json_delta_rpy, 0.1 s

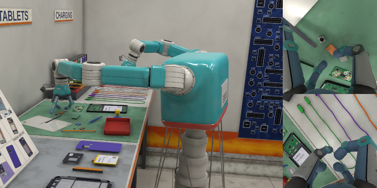R 469 -150 915, 33 12 -94, -88 -33 -35, 6, tips 0 0 123, 19 0 91, 0 19 91, -19 0 91. L 616 218 825, -2 0 -100, 100 4 -2, 22, tips 0 18 111, 94 0 110, 0 -17 111, -93 0 112. Base. Camera -283 1464 1303, 35 -90 -25, -93 -38 4

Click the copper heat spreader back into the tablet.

{"left": {"position": {"x": 1.0, "y": 0.3, "z": -0.1}, "rotation": {"roll": 0.0, "pitch": -0.1, "yaw": -0.4}, "grip": 0.18}}
